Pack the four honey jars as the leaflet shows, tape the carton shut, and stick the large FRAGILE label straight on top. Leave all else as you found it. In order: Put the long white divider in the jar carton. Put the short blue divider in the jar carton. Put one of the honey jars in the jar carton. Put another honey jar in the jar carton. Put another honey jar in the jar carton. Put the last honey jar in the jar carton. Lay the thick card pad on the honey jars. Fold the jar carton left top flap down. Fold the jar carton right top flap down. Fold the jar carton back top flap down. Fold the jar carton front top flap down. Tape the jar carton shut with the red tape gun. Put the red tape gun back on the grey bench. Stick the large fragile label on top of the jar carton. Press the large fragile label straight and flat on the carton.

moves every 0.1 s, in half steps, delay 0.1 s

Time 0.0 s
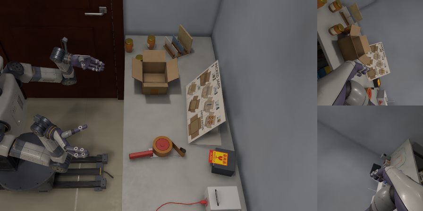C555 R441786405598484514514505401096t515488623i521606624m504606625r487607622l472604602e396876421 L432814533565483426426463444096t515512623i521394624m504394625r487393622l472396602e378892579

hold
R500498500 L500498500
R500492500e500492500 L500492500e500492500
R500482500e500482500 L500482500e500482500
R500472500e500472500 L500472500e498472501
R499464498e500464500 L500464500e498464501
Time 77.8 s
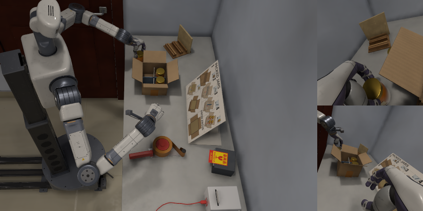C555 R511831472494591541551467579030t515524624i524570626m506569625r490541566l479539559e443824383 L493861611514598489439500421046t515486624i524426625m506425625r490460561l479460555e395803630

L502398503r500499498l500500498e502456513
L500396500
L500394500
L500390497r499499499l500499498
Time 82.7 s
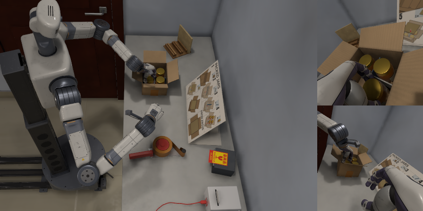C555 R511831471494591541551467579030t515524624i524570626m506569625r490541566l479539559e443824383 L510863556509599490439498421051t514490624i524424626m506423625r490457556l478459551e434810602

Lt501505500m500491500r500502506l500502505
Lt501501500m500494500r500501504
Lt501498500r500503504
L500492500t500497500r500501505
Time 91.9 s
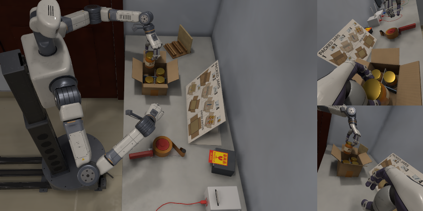C555 R511831472494591541551467579030t515524624i524570626m506569625r490541566l479539559e443824383 L510832576487598488432500574046t514488625i524427626m506426626r490457556l478459551e423796619

hold
L498508494503500500500
L496522488504500499500
L491536491
L487540502502500499500
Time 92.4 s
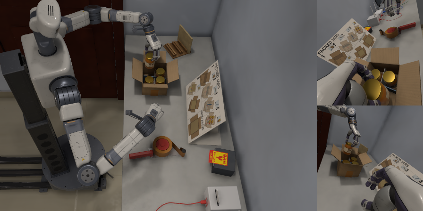C555 R511831472494591541551467579030t515524624i524570626m506569625r490541566l479539559e443824383 L510834575487599490432499574046t514488625i524427626m506426626r490457556l478459551e423797618

L484542509
L487542506
L492546503e491514501
L499548498
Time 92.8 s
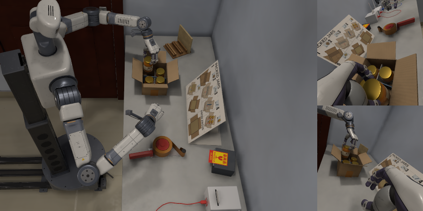C555 R511831472494591541551467579030t515524624i524570626m506569625r490541566l479539559e443824383 L507842575488599490432499574046t514488625i524427626m506426626r490457556l478459551e420801619

L505550494
L512550489t504469493
L515550487
L514550485
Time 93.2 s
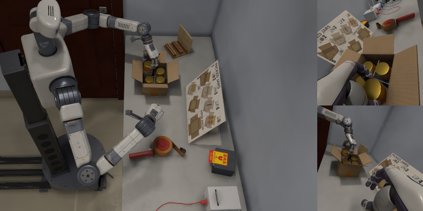C555 R511831471494591541551467579030t515524624i524570626m506569625r490541566l479539559e443824383 L508854574488599490432499574046t515488625i524427626m506426626r490457556l478459551e421806616

L509538489
L504528495
L502518499
L500514500
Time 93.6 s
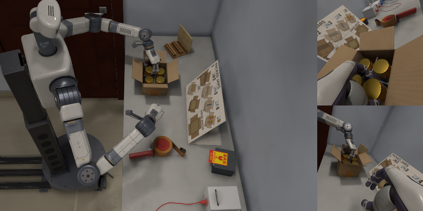C555 R511831471494591541551467579030t515524624i524570626m506569625r490541566l479539559e443824383 L510861572488599490432499574046t516487625i524427626m506426626r490457556l478459551e422808614

L500508500
hold
Lt501469493
hold
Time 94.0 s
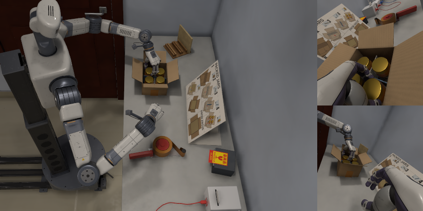C555 R511831471494591541551467579030t515524624i524570626m506569625r490541566l479539559e443824383 L510863572488599490432499574046t516487625i524427626m506426626r490457556l478459551e423809613

hold
L500500500t500484498i499508499m500508498
Lt501500500i500500501m500501500
Lt501502500i500498500m500498500
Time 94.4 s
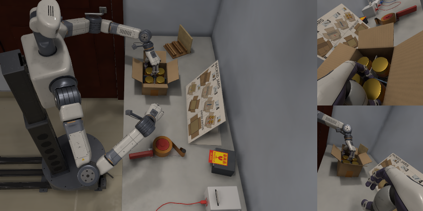C555 R511831471494591541551467579030t515524624i524570626m506569625r490541566l479539559e443824383 L510863572488599490432499574046t515488624i524427626m506426626r490457556l478459551e423809613

Lt501504500i500496500m500496500
Lt500507500i500487499m500488500r500501502l500501501
Li500489499m500490499r500503503l500502505
Lt499501499i500493499r500502506
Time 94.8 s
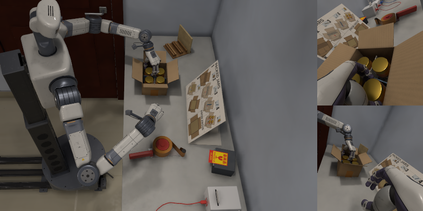C555 R511831471494591541551467579030t515524624i524570626m506569625r490541566l479539559e443824383 L510863572488599490432499574056t516493625i524422626m506421626r490457556l478459551e423809613

Lt499497500r500501504
L500494500t499496500r500500503
L500480500m500501500r500500502l501500502
L500466500t500498500r500500502
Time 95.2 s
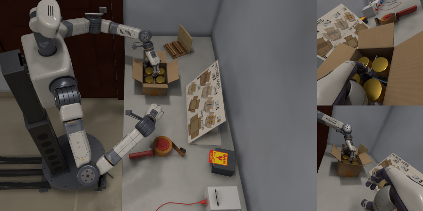C555 R511831471494591541551467579030t515524624i524570626m506569625r490541566l479539559e443824383 L510862572488599490432499574063t515493624i524415625m506414625r490460561l478461556e423809614

L500458500r500500502
L500452500r500500502l500500502
L500442500r500500502e502468513
L500432500r500500502l500500502
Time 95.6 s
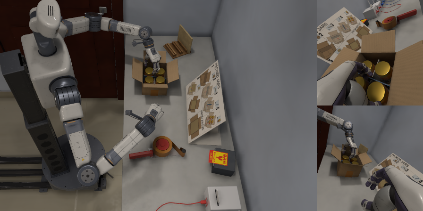C555 R511831471494591541551467579030t515524624i524570626m506569625r490541566l479539559e443824383 L510855573488599490432499574061t515491624i524415625m506415625r490460564l479461558e423806615

L500422500
L500436500
L500464500
hold
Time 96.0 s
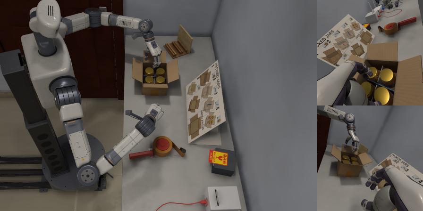C555 R511831471494591541551467579030t515524624i524570626m506569625r490541566l479539559e443824383 L510842572488599490432499574061t515491624i524415625m506415625r490460566l479461560e423800617

hold
hold
B500500497
B500500489
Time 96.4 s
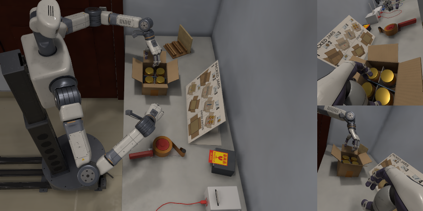C555 R511831471494591541551467579030t515524624i524570626m506569625r490541566l479539559e443824383 L510841573488599490432499574061t515491624i524415625m506415625r490460566l479461560e423799617

B500500476
B500500463
B500500452
B500500442
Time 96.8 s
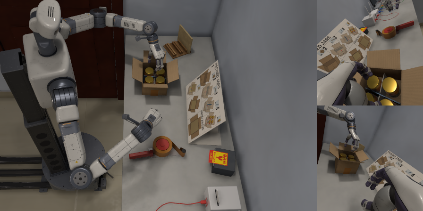C555 R509831461497591542557467575030t515524624i524570626m506569625r490541566l479539559e437824380 L516841562487599491438499579061t515491624i524415625m506415625r490460566l479461560e431800614

B500500433
B500500426
B500500422
B500500420
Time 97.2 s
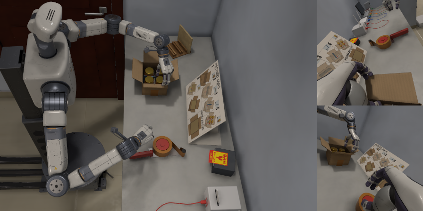C555 R498831433507591541573467560030t515524624i524570626m506569625r490541566l479539559e407824369 L528841530485599494458499591061t515491624i524415625m506415625r490460566l479461560e459799598

B500500420
B500500423
B500500426
B500500432
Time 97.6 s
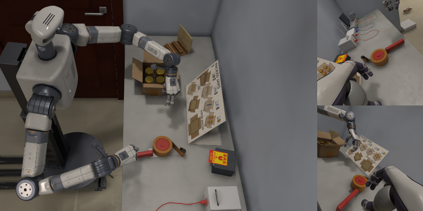C555 R484831411515591539583467544030t515524624i524570626m506569625r490541566l479539559e385824367 L532841500484599498477499597061t515491624i524415625m506415625r490460566l479461560e476799583

B500500439
B500500450
B500500461
B500500473
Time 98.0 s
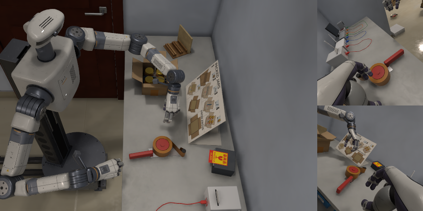C555 R467831394522591536590467529030t515524624i524570626m506569625r490541566l479539559e359824368 L531841472484599501494499600061t515491624i524415625m506415625r490460566l479461560e492799562

B501500486
hold
hold
hold
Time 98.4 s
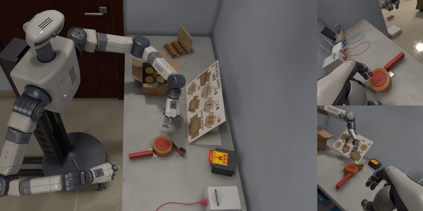C555 R465831391523591535591467527030t515524624i524570626m506569625r490541566l479539559e357824369 L531841469484599501497499600061t515491624i524415625m506415625r490460566l479461560e494799559

hold
hold
hold
hold
